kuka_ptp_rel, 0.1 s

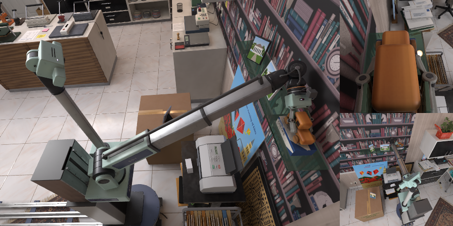R joints -12 114 262 262 -62 -112 -105, 933 -10 1462, 0 -84 -54, -100 0 0, 43. Torso joints 698. Base. Camera 490 -423 2116, -7 63 -77, 100 0 -10

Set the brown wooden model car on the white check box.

GRIP(35.5)
